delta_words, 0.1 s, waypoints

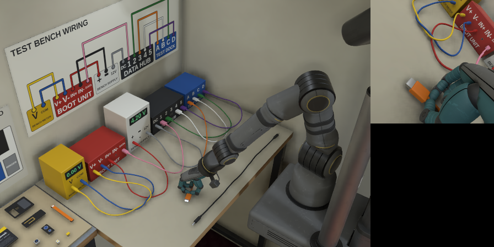R 31 998 933, 3 100 -7, -95 5 32, 0, tips 15 34 89, 16 45 90, 6 37 56. Base. Camera 995, 1 61 80, 100 -2 0

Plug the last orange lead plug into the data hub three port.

R right 5 up 39 away 16 cw 6t504521484i505480484m500500498 B500499500
